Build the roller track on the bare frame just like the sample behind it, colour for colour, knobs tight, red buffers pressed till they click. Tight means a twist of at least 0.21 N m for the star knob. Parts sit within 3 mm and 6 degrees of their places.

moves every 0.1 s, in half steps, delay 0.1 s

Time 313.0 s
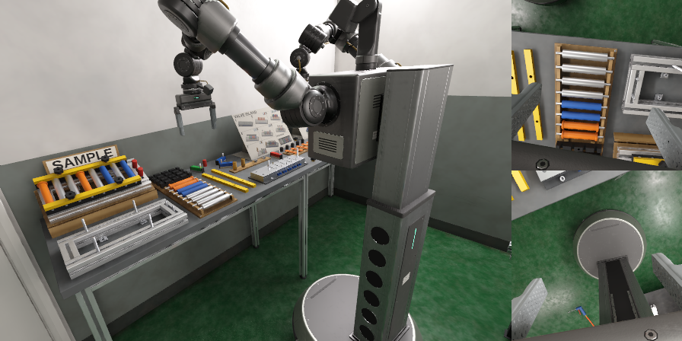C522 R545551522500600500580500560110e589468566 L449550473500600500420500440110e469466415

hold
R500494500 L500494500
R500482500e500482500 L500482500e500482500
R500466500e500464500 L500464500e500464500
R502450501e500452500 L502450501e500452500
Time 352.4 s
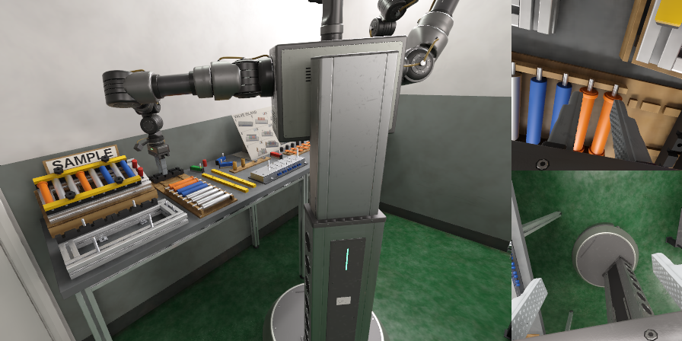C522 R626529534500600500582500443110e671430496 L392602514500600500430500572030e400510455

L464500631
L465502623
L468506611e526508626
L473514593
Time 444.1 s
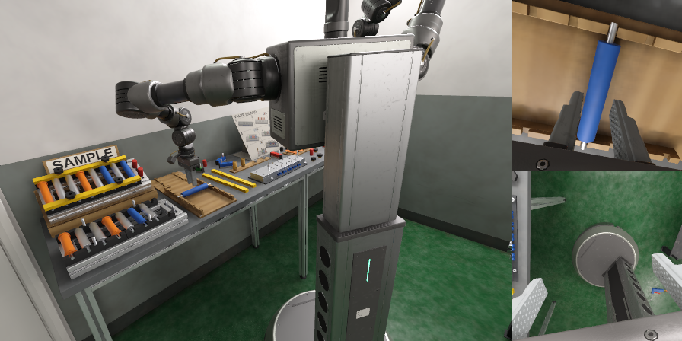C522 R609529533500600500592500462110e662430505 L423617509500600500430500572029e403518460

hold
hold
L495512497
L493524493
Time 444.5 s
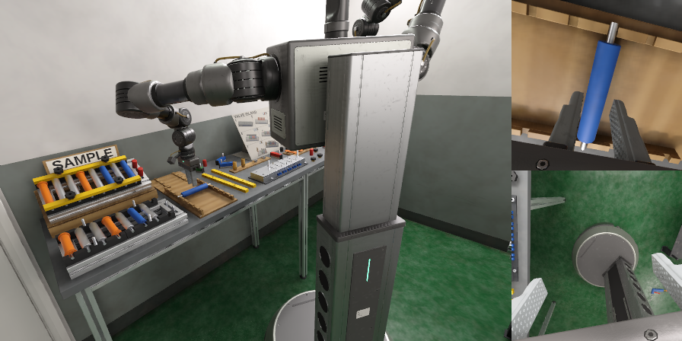C522 R609529533500600500592500462110e662430505 L423617509500600500431500572029e403519460

L491534492
L493536493
L495534494
L497526498
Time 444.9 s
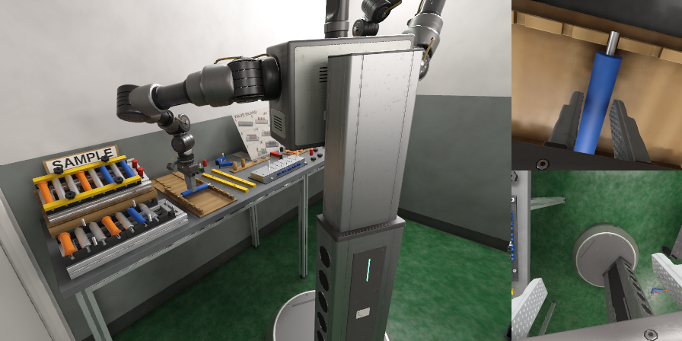C522 R609529533500600500592500462110e662430505 L422624507500600500430500572029e404521460

L498514499
hold
hold
L500498500500500500485
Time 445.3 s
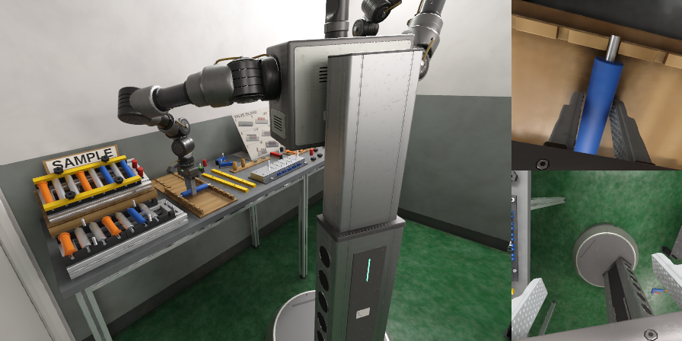C522 R609529533500600500592500462110e662430505 L421627507500600500431500572029e404523460

hold
hold
hold
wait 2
L501478498
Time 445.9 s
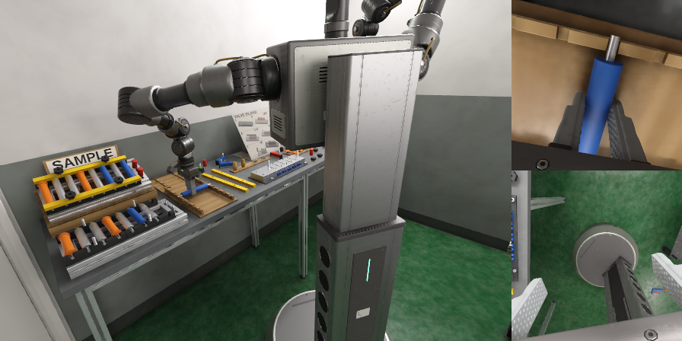C522 R609529533500600500592500462110e662430505 L421627507500600500431500572024e404523460

L499454497500502500500
L495418489500510500500
L490396476500522500500
L479400459498542499500
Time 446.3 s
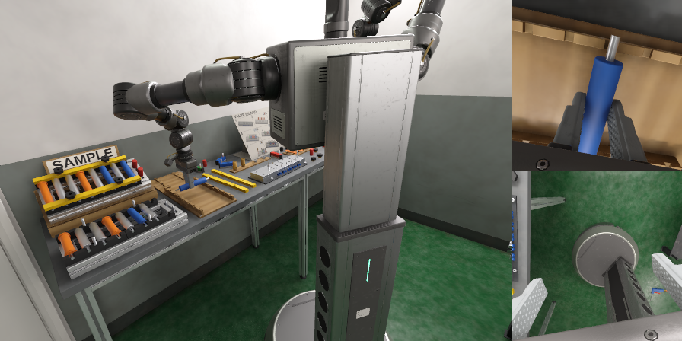C522 R609529533500600500592500462110e662430505 L420616506500600500434500575024e403519457

L472424442498560499500
L467456431498570496500e490474426
L466482429498572496500
L467496431498572496500
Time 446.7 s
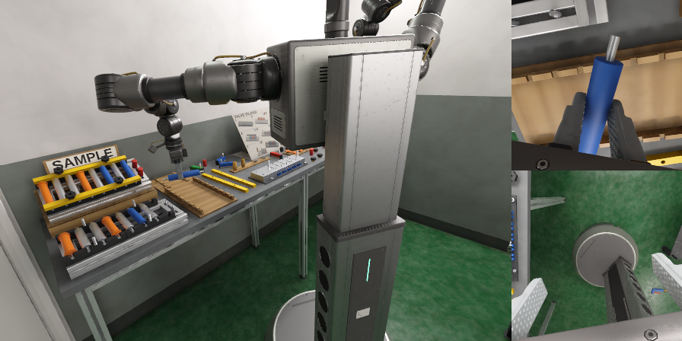C522 R609529533500600500592500462110e662430505 L415602494501600499469502595024e400512443

L467500431499572497500
L467498431499570497500
L467498431499570497500
L469498435501568496500
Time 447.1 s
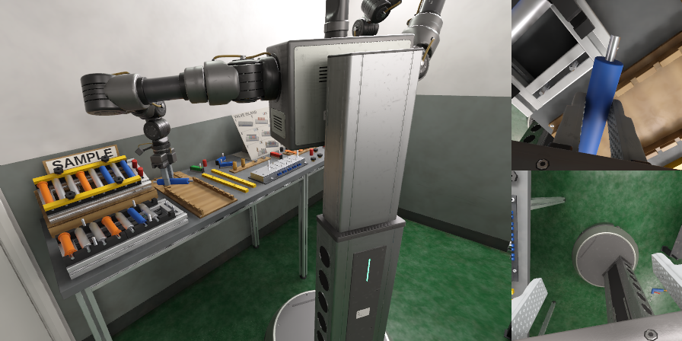C522 R609529533500600500592500462110e662430505 L408602481503600497518502598024e400511429

L469500438501566496500
L474502446499558497500
L478504454501548498500
L484512463501538498500
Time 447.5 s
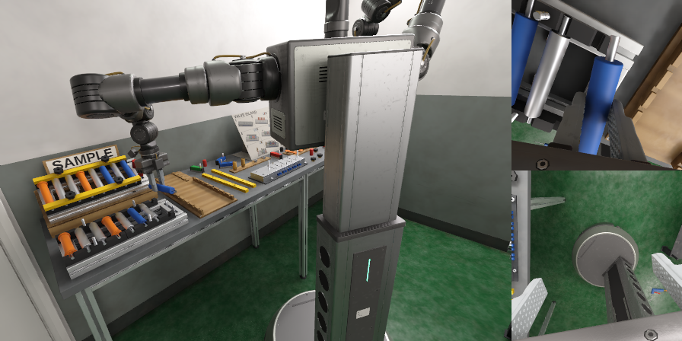C522 R609529533500600500592500462110e662430505 L402603469504600496558501582024e402511417

L489520470501528498500
L495536482498518499500
L498546492
L499540497500502500500
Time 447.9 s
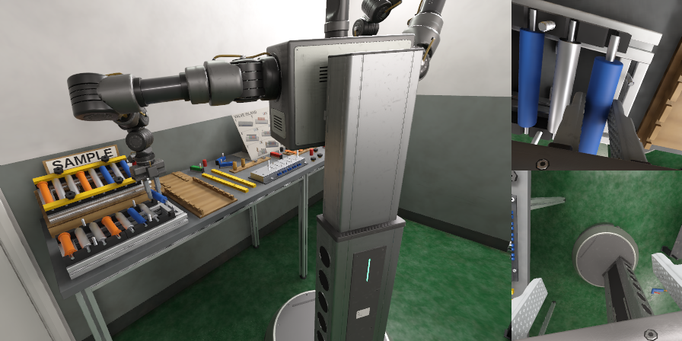C522 R609529532500600500592500462110e662430505 L400608463504600495571500570024e403511413

L501526498
L503512499
hold
L500498500
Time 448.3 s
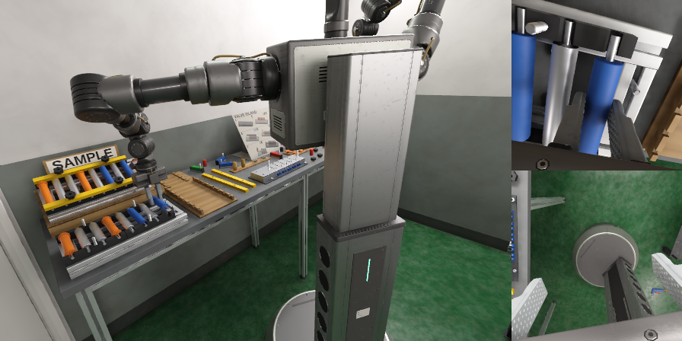C522 R609529533500600500592500462110e662430505 L400613463504600495571500570024e403512415

hold
hold
hold
L503504499500502500500
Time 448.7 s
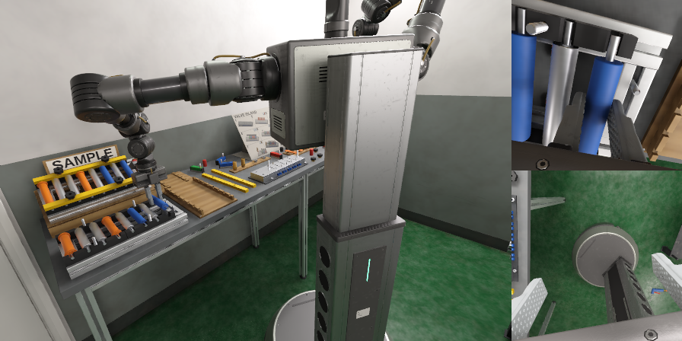C522 R609529533500600500592500462110e662430505 L400613463504600496571500570024e403512415

L503510499
L499512502
L498510503
L498508503503500502500
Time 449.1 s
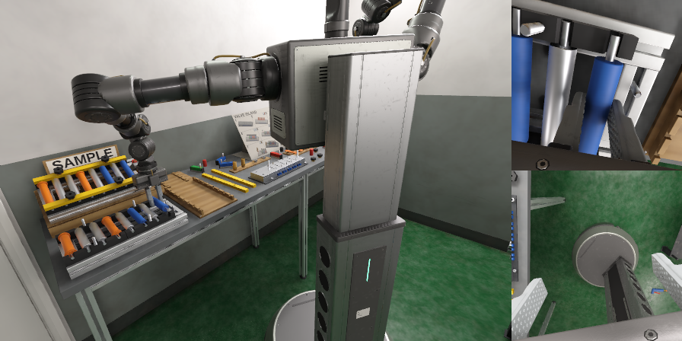C522 R609529533500600500592500462110e662430505 L400615463504600496572500569024e402512416

L500510500507500504500
L501514498507500504500
L501518498505500506500
L501514498
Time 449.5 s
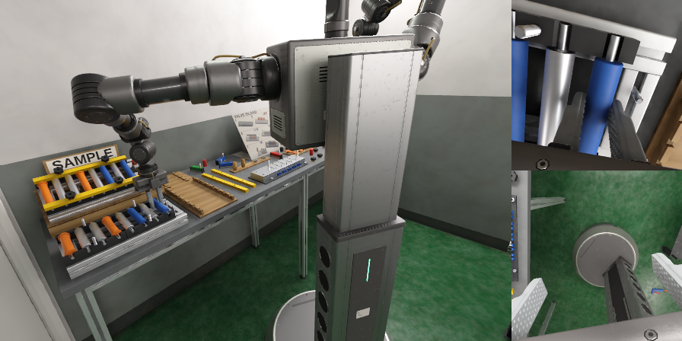C522 R609529533500600500592500462110e662430505 L400618464501600499572500569024e403513415

hold
hold
hold
L500500500500500500510
L500500500500500500506
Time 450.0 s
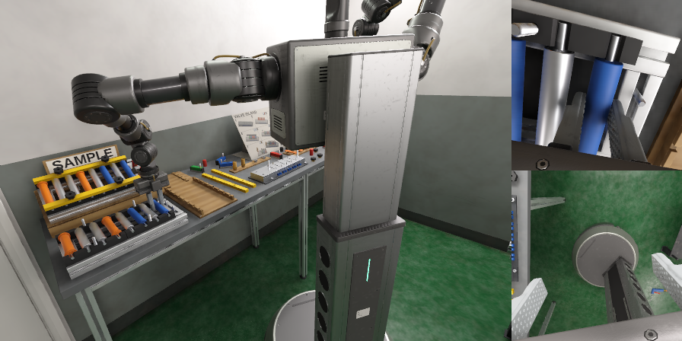C522 R609529533500600500592500462110e662430505 L400619463500600500572500569024e403513415

hold
hold
L502496501
L500480500
L501458506
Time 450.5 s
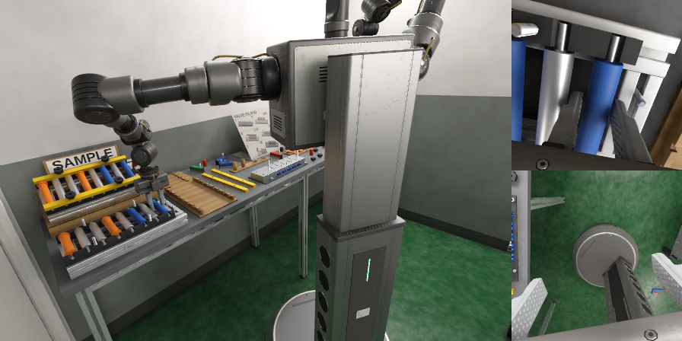C522 R609529533500600500592500462110e662430505 L400619463500600500572500569030e403513415

L508436524500500500497
L516430552500498500497
L525458587
L535496613498498499500e480506612
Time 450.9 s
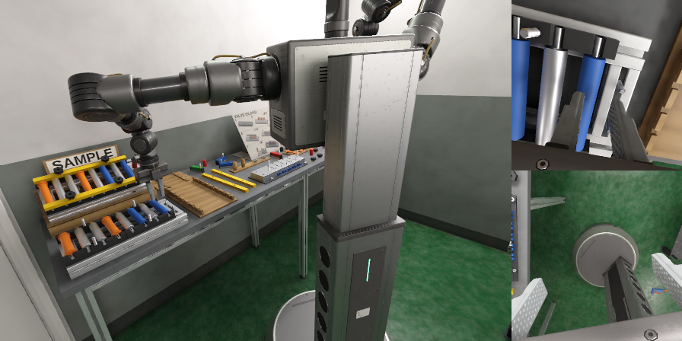C522 R609529532500600500592500462110e662430505 L402608468500600500572500570027e403511414

L548514625498498499500e486506635
L558510624500498500500e495502632
L565504614500498500500e504500629
L572500612500496500500e514506625
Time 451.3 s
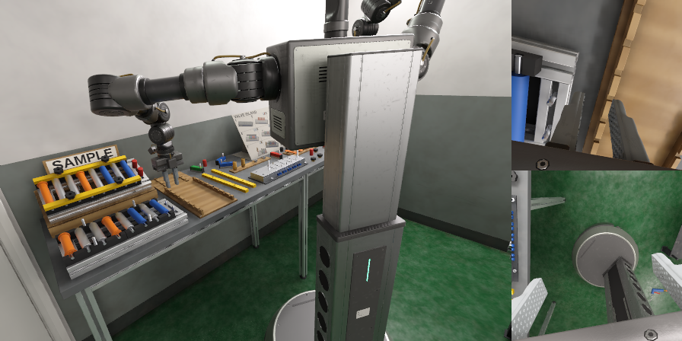C522 R609529533500600500592500462110e662430505 L410608492500600500571500571027e400512438

L577500611e523508627
L579502607e531506625
L583500605500498500500
L587498596
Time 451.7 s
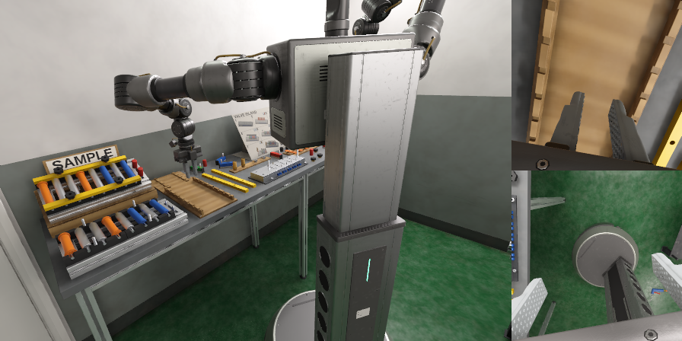C522 R609529533500600500592500462110e662430506 L425608514500600499569500572027e404513464

L587498581503496499500
L582500568
L569504554
L557510544500500500500
